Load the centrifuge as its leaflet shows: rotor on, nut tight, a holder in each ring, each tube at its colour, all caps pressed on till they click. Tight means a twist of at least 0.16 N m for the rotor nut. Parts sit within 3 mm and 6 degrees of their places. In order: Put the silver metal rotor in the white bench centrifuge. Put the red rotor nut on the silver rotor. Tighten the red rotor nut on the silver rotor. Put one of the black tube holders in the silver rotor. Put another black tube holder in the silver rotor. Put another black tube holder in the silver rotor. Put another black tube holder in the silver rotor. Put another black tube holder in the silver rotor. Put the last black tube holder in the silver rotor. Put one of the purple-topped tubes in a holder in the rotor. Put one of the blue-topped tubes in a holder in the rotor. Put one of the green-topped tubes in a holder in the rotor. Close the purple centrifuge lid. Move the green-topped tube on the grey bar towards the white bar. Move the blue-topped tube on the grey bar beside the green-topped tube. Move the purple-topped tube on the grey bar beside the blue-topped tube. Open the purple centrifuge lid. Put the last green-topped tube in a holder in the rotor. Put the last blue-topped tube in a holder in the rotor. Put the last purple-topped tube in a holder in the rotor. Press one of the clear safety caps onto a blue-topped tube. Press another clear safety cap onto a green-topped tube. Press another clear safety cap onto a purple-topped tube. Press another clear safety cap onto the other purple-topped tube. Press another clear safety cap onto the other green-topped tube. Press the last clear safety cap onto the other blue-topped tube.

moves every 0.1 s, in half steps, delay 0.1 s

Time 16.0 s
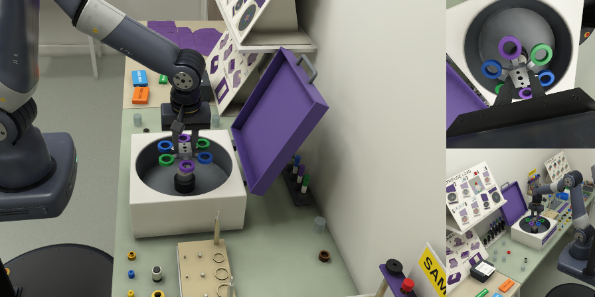C537 R485654453498599514401500485032e416549449

R499510499
R499508499
R499508499
R497508500
R499508499
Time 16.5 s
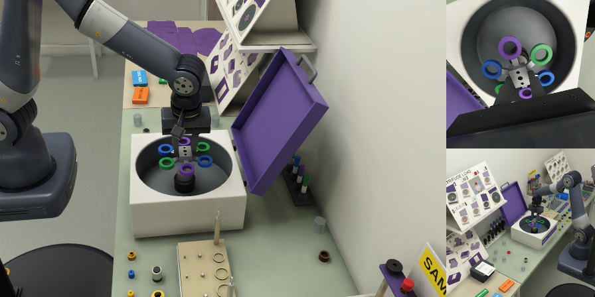C537 R485657453498599514401500485032e417550449

R500508500
R499508499
R499508499
R499508499
R500508500
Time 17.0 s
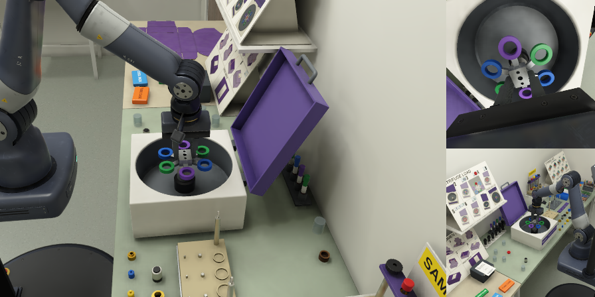C537 R485660453498599514401500485032e419550449

R500508500
R499508499
R499508499
R499508499
R499508499
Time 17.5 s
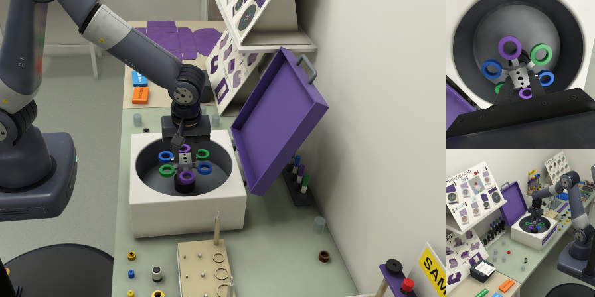C537 R485663453498599514401500485032e421551449

R499508499
R499510499
R499510499
R499508499
R499506499
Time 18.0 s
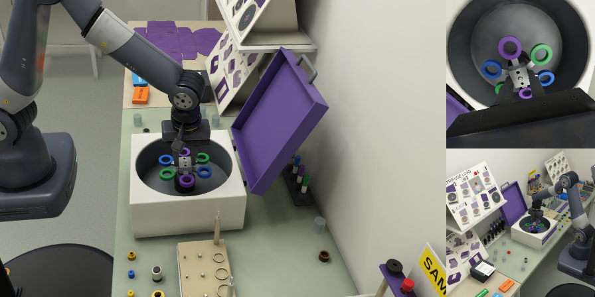C537 R485666453498599514401500485032e422552449

R499508499
R499508499
R499508499
hold
R499498499
